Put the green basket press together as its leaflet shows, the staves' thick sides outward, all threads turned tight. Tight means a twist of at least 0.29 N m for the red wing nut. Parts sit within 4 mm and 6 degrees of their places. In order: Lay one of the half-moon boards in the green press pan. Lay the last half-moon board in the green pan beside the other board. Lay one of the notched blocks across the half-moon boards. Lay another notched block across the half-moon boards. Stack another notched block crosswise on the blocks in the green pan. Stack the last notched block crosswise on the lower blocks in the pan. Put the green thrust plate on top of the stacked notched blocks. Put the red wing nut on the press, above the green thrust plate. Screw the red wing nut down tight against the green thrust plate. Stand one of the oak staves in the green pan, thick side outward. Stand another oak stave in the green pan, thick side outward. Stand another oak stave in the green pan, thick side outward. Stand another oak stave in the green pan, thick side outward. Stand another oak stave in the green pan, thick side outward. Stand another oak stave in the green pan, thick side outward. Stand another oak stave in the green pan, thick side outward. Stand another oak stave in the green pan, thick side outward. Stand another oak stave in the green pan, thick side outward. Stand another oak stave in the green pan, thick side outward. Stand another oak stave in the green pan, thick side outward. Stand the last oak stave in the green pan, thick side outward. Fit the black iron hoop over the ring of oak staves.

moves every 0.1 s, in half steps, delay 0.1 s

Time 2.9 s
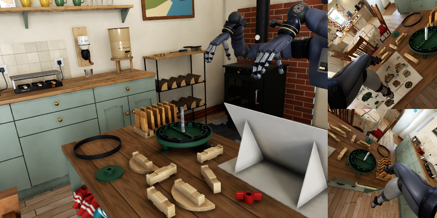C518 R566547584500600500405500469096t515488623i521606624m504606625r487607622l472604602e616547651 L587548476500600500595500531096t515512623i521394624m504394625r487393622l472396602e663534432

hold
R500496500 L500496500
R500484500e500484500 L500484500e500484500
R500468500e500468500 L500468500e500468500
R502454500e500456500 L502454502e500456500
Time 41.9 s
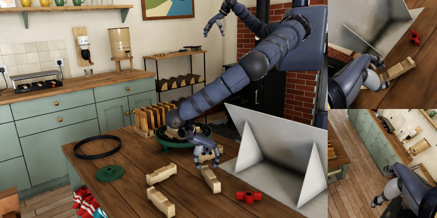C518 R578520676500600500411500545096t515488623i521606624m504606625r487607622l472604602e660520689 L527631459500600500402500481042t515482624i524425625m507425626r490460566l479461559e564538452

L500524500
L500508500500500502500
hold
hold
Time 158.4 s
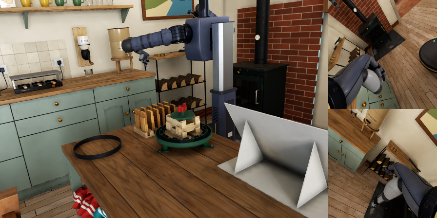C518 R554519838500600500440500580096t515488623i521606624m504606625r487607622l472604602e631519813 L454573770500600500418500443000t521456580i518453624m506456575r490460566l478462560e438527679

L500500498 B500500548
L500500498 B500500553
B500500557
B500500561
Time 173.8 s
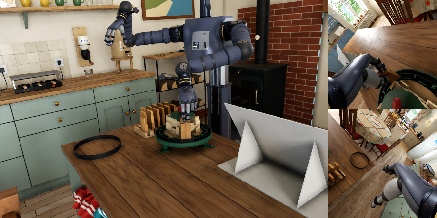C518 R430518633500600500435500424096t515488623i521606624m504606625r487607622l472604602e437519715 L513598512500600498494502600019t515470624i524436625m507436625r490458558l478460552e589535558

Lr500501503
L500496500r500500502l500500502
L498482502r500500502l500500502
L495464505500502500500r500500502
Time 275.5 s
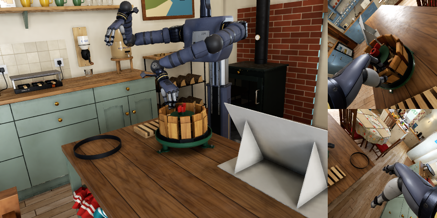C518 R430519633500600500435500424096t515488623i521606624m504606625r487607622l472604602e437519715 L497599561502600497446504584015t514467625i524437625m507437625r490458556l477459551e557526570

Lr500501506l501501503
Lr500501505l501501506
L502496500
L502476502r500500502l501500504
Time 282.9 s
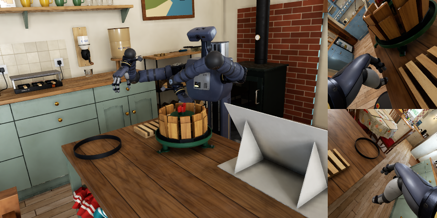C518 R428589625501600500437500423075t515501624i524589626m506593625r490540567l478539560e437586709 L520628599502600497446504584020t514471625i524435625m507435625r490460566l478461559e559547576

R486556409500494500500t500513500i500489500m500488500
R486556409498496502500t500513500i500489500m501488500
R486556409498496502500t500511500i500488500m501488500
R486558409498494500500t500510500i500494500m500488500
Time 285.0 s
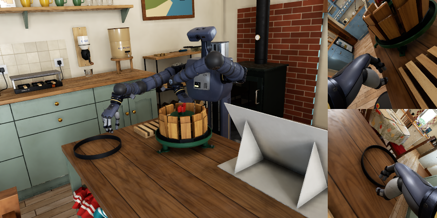C518 R420631568500600500446500416030t515524624i524569625m506569625r490540566l478539559e451598666 L520628599502600497446504584020t514471625i524435625m507435625r490460566l478461559e559547576

R503540504
R508524513
R516510523
R526502540
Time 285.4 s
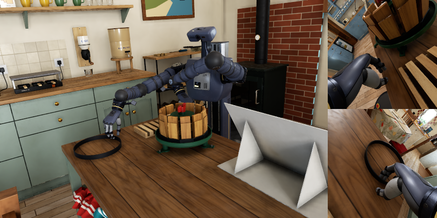C518 R421637570500600500446500416031t515524624i524570625m507570625r490540566l478539559e450601669 L520628599502600497446504584020t514471625i524435625m507435625r490460566l478461559e559547576

R534502553
R537500558i500498500
R539500558
R533500549m500498500e489516549
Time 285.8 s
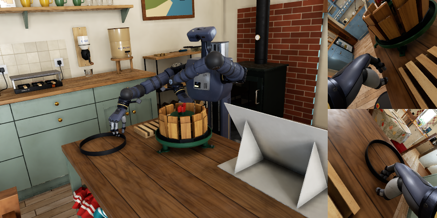C518 R428638581499600500446499416031t515524624i524570625m507570625r490540566l478539559e445605682 L520628599502600497446504584020t514471625i524435625m507435625r490460566l478461559e559547576

R525500538i499497500e494514534
R514500520
Rm499498500
R499500496
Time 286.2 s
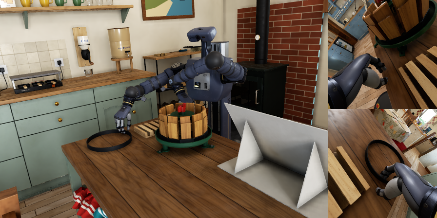C518 R432638587500600500446499416030t515524624i523569626m507569625r490540566l478539559e444607687 L520628599502600497446504584020t514471625i524435625m507435625r490460566l478461559e559547576

R497500492
hold
Ri501501500m501501500
hold
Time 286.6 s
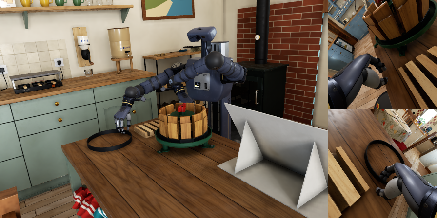C518 R432638587500600500446500416029t515524624i524568625m506569625r490540566l478539559e444607686 L520628599502600497446504584020t514471625i524435625m507435625r490460566l478461559e559547576

hold
R500480498t500501500i500499500m500498500 L479496487498506500500t501502500i500498500m500498500
R496464499t501510498i499494499m500494498r500500499l501500499 L454492472496514501500
R475464496496502499500t500502500i500498500m500498500r500500501l501500500 L432488460492520503500
R452476492491504497500t501511498i499494499m500495498r500500499l501500499 L418486450492526503500t500501500
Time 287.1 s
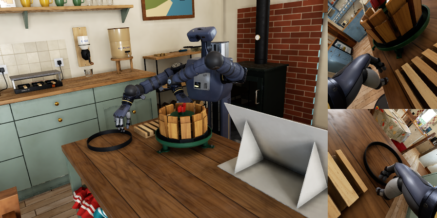C518 R431633586500600500446500416021t516529623i523565625m507565625r490540565l479539559e444604685 L514627595501600495452505588023t515472625i524434625m507434625r490460566l478461559e557547577

R427482489487508498500t499498502i500501501m500501501r500500501l500500501 L409486445492528503500
R410486486483510497500t500503500i500498500m500498500r500500499l500500499 L408486443491528506500e482500515
R404486485483510497500t499495501i501503500m500503501r500500501l500500501 L408486443491528508500e484498515
R401486483482510499500i500502500 L408486443491528508500
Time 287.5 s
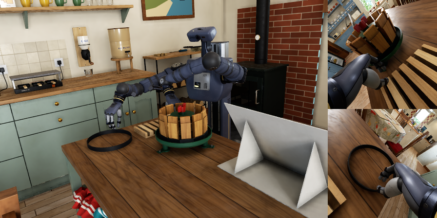C518 R415630583502599490441493420018t515531624i523564625m507564625r490540565l479539559e443602684 L495624583497599489470509595024t515473625i524433625m507433625r490460566l478461559e554548580

R401486483482510499500 L410490441493528505500
R403488483482510499500 L410492441493528507500
R410488484484510501500 L410496439493528507500
R422492486486508502500 L410502439494528509500e483548495
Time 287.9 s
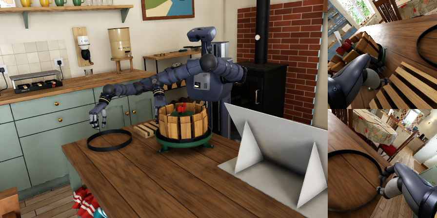C518 R394627579503597477435484426024t515528624i523566625m507567625r490540566l479539560e445597676 L475622570491599486489513599024t515473625i524433625m507433625r490460566l478461559e550552581

R448504491490506502500 L411506437494528509500e484568489
R473516495494504501500 L413512434494528509500e484582489
R489512498 L417514434494528509500e483584495
R498504498 L423512437494528509500e484576503
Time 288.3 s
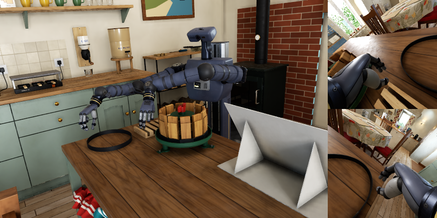C518 R384628577501596471432480429024t515528624i523566625m507567625r490540566l479539560e447596672 L456623556483597485509517598024t515473625i524433625m507433625r490460566l478461559e546568580

L443508445496522509500e487564504
L464508456497516507500e493544505
L482516467497510507500e498536498
Re500502502 L492522479499506504500e503534495
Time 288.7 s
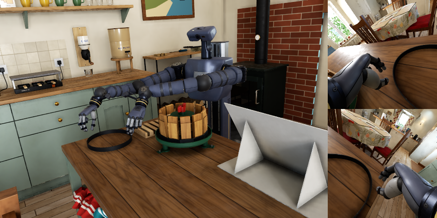C518 R384628577501596471432479429024t515528624i523566625m507567625r490540566l479539560e447596671 L445625545477596485522520595024t515473625i524433625m507433625r490460566l478461559e543579581

R500498500 L498518488e504520497
R500504500 Le504510499
R500502500e504506497 L500502500
Re500506500
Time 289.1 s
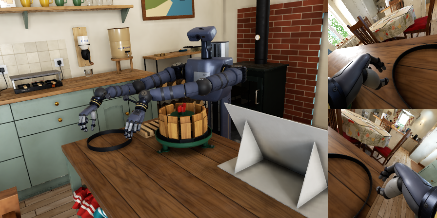C518 R384628577501596471432479429024t515528624i523566625m507567625r490540566l479539560e447595671 L445628543475596485524521595024t515473625i524433625m507433625r490460566l478461559e544582581

hold
hold
hold
hold
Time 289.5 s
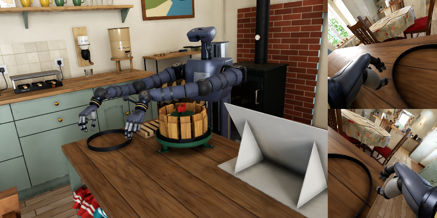C518 R384628577501596471432479429024t515528624i523566625m507567625r490540566l479539560e447596671 L445628543475596485523521595024t515473625i524433625m507433625r490460566l478461559e544583581

R500520502 L500520500
R502540502 L502538502
R500546500 L500544502
R502538498 L500538500
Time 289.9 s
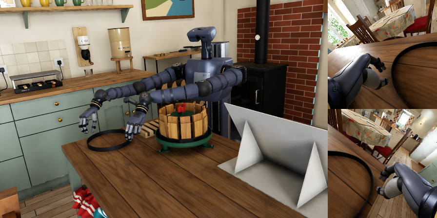C518 R384634577501596471432479429024t515528624i523566625m507567625r490540566l479539560e448599671 L445633544475596485524521595024t515473625i524433625m507433625r490460566l478461559e544586581

R508522497 L492524503
R517506493 L485508509
R520500488e497500509 L480502514
R522502488 L476502514
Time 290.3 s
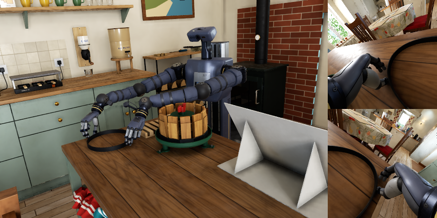C518 R386638576501596471433479429024t514528624i523566625m507567625r490540566l479539560e448600672 L443637544475596485523521595023t514472624i524433625m507433625r490460566l478461559e541588585

R522500486 L476502514
R523500484t504498501 L477502518t505502500
R523500482t506497501 Lt507503501i501501500
Rt507496501 Lt509503501
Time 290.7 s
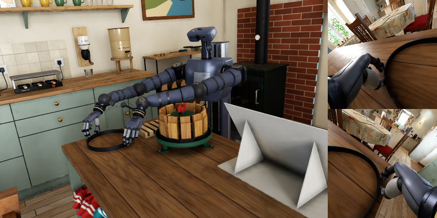C518 R388637575500596472432479430023t510530623i522568626m507567625r490540566l479539560e447600674 L441637545477596484522521595022t509470623i522433625m507433625r490460566l478461559e538588589

Rt509496501i502497499 Lt511504501
Rt510495502i503497500 Lt512504501i502502500
R521498482t511495502 L483498519t513505502
R523480482t511494502i503496500 L483480519t514505502
R527456479t512494501 L487456517t515505502i503502500
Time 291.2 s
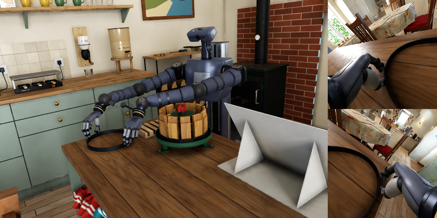C518 R388637576500596472431480430023t511529624i523568626m507567625r490540566l479539560e447600674 L441637544477596484522521595023t509472624i523433625m507433625r490460566l478461559e538588589

R539434469t513494501i503496499 L499434508t516505501
R555422457 L514424499t517505501
R566420449t513495501 L523422492t518505501
R569420445t513496501i502497499 L525424489t519504501
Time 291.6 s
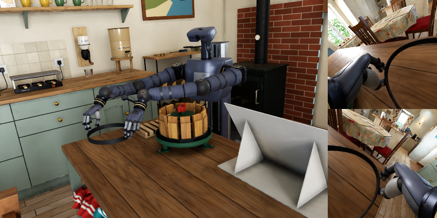C518 R393623572500596472431480430024t512527624i524566626m507567625r490540566l479539560e446594672 L446623540477596484522521595023t510472624i524434626m507433625r490460566l478461559e544581580

R570422447t514496501 L527424491t519504501
R572424448 L527422491t520504500
R576424448t515496501 L529424491t520504500
R578424449 L531426490t521505500e536460475
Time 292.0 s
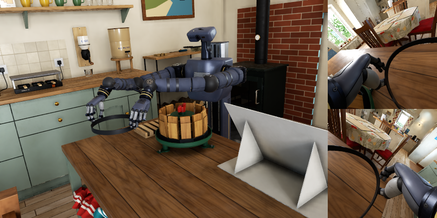C518 R402609565500596472431480430024t513527624i524566625m507567625r490540566l479539560e448587668 L456608533477596484522521595023t511472624i524434626m507433625r490460566l478461559e554574571

R581426451t516496500 L535428492501504504500t522505500
R585430452e522476465 L539432493
R593436455 L544438496t522504500
R600444457t517496500 L550442497t523504500i500501499
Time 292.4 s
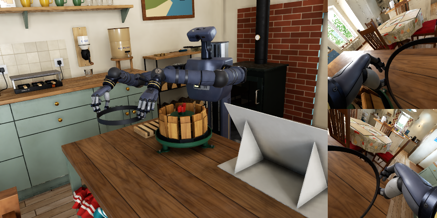C518 R414596558500596472431480430024t513527624i524566625m507567625r490540566l479539560e451582662 L468595527477596484522521595024t512473624i524434626m507433625r490460566l478461559e566568564

R605450461 L555450500
R607454464i501497499 L560454503t524504500
R610456468t518496500 L560458505e565482480
R612460469t519496501 L562460503t525504500e562484483
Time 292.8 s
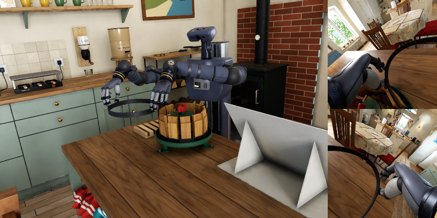C518 R430587554500596472431480430024t513527624i524566625m507567625r490540566l479539560e453578659 L485587524476596484522521595024t512472624i524434625m507433625r490460566l478461559e581565559

R614462469t512497501i500499500 L564462505e567484486
R615466471t505503500i499498500m500498499r500500499l500500499 L566466506e565490488
R618474477t504508498i499495499m500495498r500500497l500500497 L567474508e565496490
R616482481t505506499i500495499m500496499 L569482510
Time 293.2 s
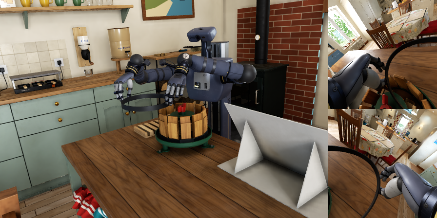C518 R448581551500596472431479430020t509532623i522569626m507565624r490540565l479539559e457575655 L502581521476596484523521595024t513473625i524434625m507433625r490460566l478461559e597563556

R616494487t506502500i501494499m500499500r500500497l501500497 L570492516t523503499i500501500
R617506493498494498500t507499501i502494499r500500497l501501498e515492483 L571504520
R615512497t507497502i502494499m500502501l500501498e514492485 L571510520
R614514500t507496502i502494499r500501498e517500483 L571512520t522502499i500501501
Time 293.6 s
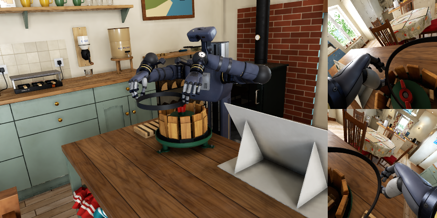C518 R466582551499596471431479431018t508534622i522571626m507564624r490540561l479540555e459574653 L521582522476596484523521595025t514474624i524434625m507433625r490460566l478461559e615566555

R614516500r500501500e522506478 L569512520t522501499
R608518499t508495501i502495499m500501500r500500501l500499501e526508473 L565514521e570512514
R583520497r500500502l500499502e520510478 L542520519t522500499i501500500
R558524496e514512485 L515524516t521500499i501499500
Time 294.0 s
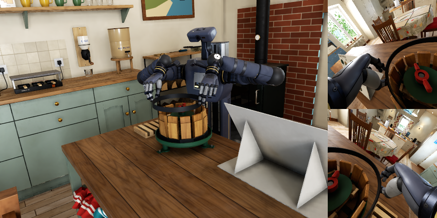C518 R482587553500596471431479431019t508534622i522570626m507565625r491541562l478540556e462576649 L537586523476596484523522595025t513474624i523435626m507433625r490460566l478461559e631570558

R538520495r499500502l501500502e510512490 L494518513t521499499
R528508495 L486504513
L484496513
Rt507496502 Lt520499499i501500499
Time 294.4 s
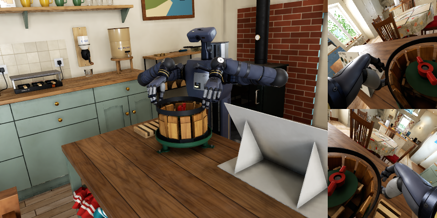C518 R484590553500596472431479431019t508533622i522570626m507565625r490541564l479540558e462578649 L538590524476596484523521595025t514473624i524434626m507433625r490460566l478461559e633572559

Rt507497502i502495499r500500499
Rl500500499
Rt507496501
R523494494501494496500 L482492511504502499500t519499500
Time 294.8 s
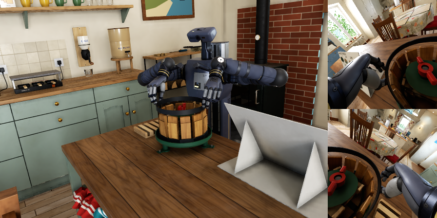C518 R484590553500596472431479431019t508534623i522571626m507565625r490540563l479540557e462578649 L538590524477596485523521595024t514473624i524433625m507433625r490460566l478461559e633572559

R523494492505494493500 L482490511508502497500
R523494492506494491500t507495502r500500501l500500501 L482488511509502496500
R523494492506494491500t507497501i502494499 L482490511509502496500
R523496494t507498501m500499500r500500499l501500499 Li500502500
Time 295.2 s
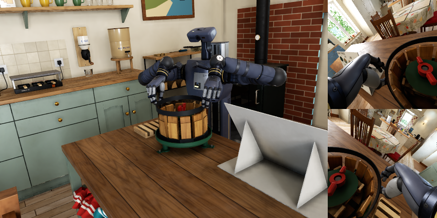C518 R484590553505597477430487430020t508533622i522570626m507565625r490540564l478539558e463577648 L538589523481598490524514596024t513472624i524432625m507433625r490460566l478461559e630570558

R525500493502494498500 L484498511502502502500t518501499
R527500491 L486502511
R528498489500494500500r500501499 L487504506503502504500
R530498488500494502500 L489504506503502506500i501502500
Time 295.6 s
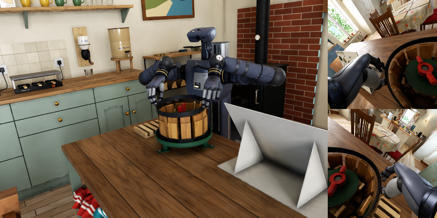C518 R484590552505598479430488430019t508534622i522570626m507564625r490541562l479540556e464576647 L538590523481598492524513596024t513472624i523433625m507433625r490460566l478461559e630571558

R531498490t507497502 L491504508503502506500t518500500i501502500
R533498492500494502500t507496502m500501500 L492504512503502506500
R533496494500494502500 L492504514503502506500i501502500
R532496496500492502500i502495499r500500501 L493504516501502508500
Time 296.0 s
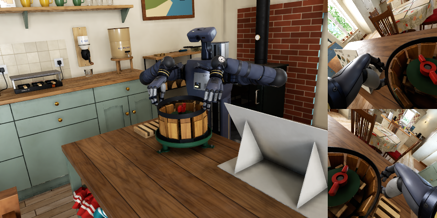C518 R485591552503598480430488430019t508533623i522570626m507565625r490541562l479540556e466575646 L539591523479598494523511597024t513472624i524433626m507433625r490460566l478461559e632572559

R532496498499492504500t507496501l500500501 L491504516501502508500i501503500
R530496499497494505500 L489504518499502508500
R529498501497494505500t507495502r500500501l500500501 L487504521497502509500
R527500501494494503500t507496502 L486502521496502509500
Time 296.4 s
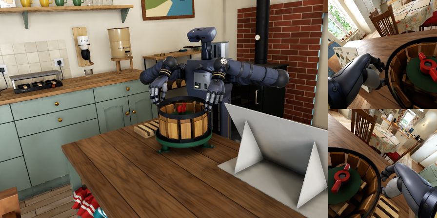C518 R486591553499598480431485429020t508533622i522571626m507565625r490541563l479540557e466575646 L541593524476597493522513597024t513472624i524433626m507433625r490460566l478461559e636573560

R525500502492494503500t507497501i502494499m500499500e495498505 L483500519495502507500
R523500502492494501500e493490507 L481496520495502507500i501503499
R521500502492494501500r500500499e491492508 L481496520495504505500t517500500e494496499
R520500500492492501500t507496502m500501501e495500505 L479494518495504505500e493494497
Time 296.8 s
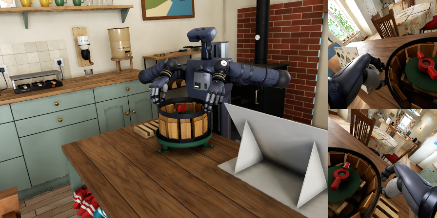C518 R486591554497597476432480430019t508534622i522570626m506565625r490541563l479540557e463574648 L540594525473596489522518596024t513473624i524434626m507433625r490460566l478461559e637574560

R518500499492494499500 L479492516494502503500i500503499
R518504497493494497500t507497502m499500500l500500499 L477494516t517500499
R517506493495494497500m500500499 L476494513496502501500
R517504491495494497500t508496501 L477494510t517499499i501502499
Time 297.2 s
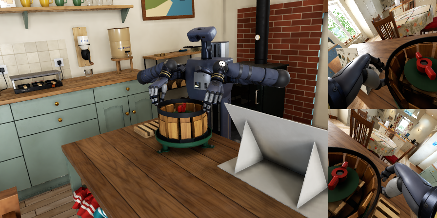C518 R485593554497596472432478431019t508533623i522570626m506565625r490541562l478540557e461576650 L539594525474595485522521595024t513473624i523434625m507433625r490460566l478461559e636573560

R519504491497494494500i502495499r500500501l501500500 L479494510498504500500
R521502490497494494500l501500501 L481492508
R523502490i502495500 L481492508500504500500
R527504491497494496500t507499501i502494499m500499500 L486496511500502500500
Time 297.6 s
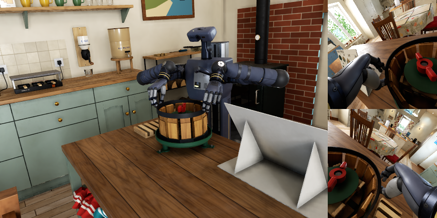C518 R484594553499596471431479431020t508533622i522570626m506565625r490541563l479539557e460577651 L538594524476596485523521595024t513473624i524434625m507433625r490460566l478461559e635573559

R531504492t507500501i502493499r500500498l500500499 L492500514i501502500
R531500494t507499501i502494499l500500498 Lt517499500
Rt507498501 L488496512
R526496495t507497501
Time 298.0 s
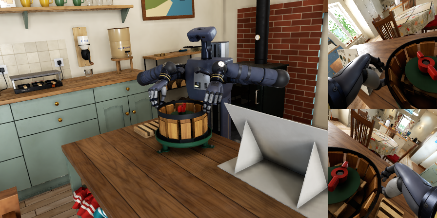C518 R485595553500596471431479431019t508534622i522570626m506564625r490541562l479540556e461577650 L539595524476596484522521595024t513472624i524433625m507433625r490460566l478461559e635573560

Rt507496501i502495499m500501500
Rt507496502r500500501l500500501 L484496513i500503500
R526504495r500500502 L484504513
R526514495l500500502 L484512513
R525518493 L484518513
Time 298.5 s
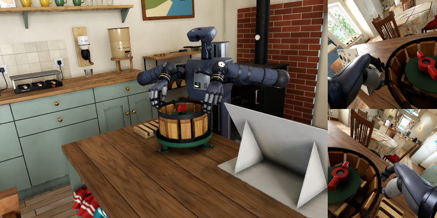C518 R485596553500596471431479431020t508533623i522570626m506565625r490541563l478539556e461578650 L539596524476596484522521595024t513472624i523433626m507433625r490460566l478461559e636574560

R523516494t507495501 L486518513i501503499
R517510495r500500501 L488510510
R509502496498494500500 L491500508
R504500497t507496502 L493500505
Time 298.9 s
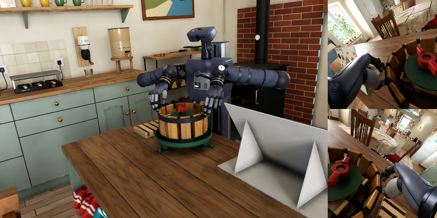C518 R485599553500596471431479430020t508532622i522570626m506565625r490541564l478539558e460580651 L540599524476596484523521595024t513472624i524434625m507433625r490460566l478461559e637575560

R499500496t506499501i501495499m500499500 L494500503
Rt506501500r500500498l501500499 L494500503
R506500497t505500500l501500498
Rt505499501 Lt511501500i499498501
